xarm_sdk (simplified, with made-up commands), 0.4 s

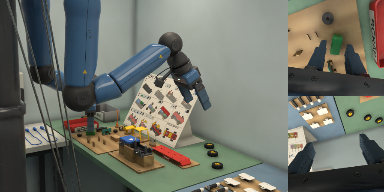R 439 -282 295, 50 -7 -86, 14 99 0, 94. L 369 360 37, 0 0 -100, 48 88 0, 40. Base. Camera -414 -1189 595, 56 80 -23, 82 -57 2
right.set_servo_cartesian([439.2, -281.6, 294.5, -179.7, 30.2, 172.2])
right.set_gripper_position(850)
left.set_servo_cartesian([368.8, 360.4, 37.4, -179.9, 0.0, 151.2])
left.set_gripper_position(363)
base.move(0.0, 0.0, 0.0)

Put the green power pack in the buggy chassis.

right.set_servo_cartesian([439.3, -281.6, 294.4, -179.7, 30.2, 172.1])
left.set_servo_cartesian([368.8, 360.4, 26.8, -180.0, 0.0, 151.2])
base.move(-0.1, 0.1, 0.0)
